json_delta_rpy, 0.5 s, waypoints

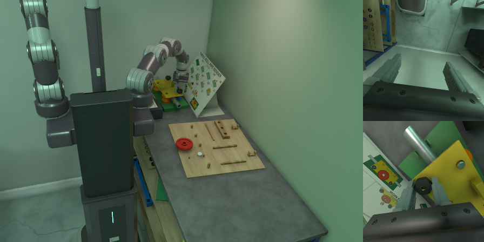R 470 -540 104, 0 0 -100, 43 90 0, 37. L 387 208 366, 0 0 -100, 0 100 0, 94. Base. Camera -1131 79 1082, 76 -31 -58, -32 -94 8

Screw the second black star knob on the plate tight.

{"right": {"position": {"x": -0.8, "y": 0.2, "z": 0.4}, "rotation": {"roll": -0.2, "pitch": -0.4, "yaw": -61.1}, "grip": 0.00}, "left": {"position": {"x": -0.1, "y": 0.1, "z": 0.0}}}
